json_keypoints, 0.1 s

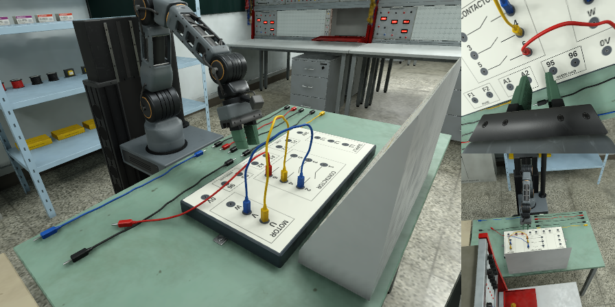R 496 -61 115, 35 -8 -93, -22 -98 0, 27. Base. Camera 906 -589 431, -59 66 -46, 76 64 -5
{"arm": {"points": [454.7, -51.6, 226.9, 501.5, -38.3, 114.7, 491.3, -84.0, 114.8]}, "base": [0.0, 0.0, 0.000]}

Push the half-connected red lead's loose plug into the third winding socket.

{"arm": {"points": [443.6, -77.3, 247.0, 476.2, -56.8, 130.7, 469.8, -106.0, 130.9]}}
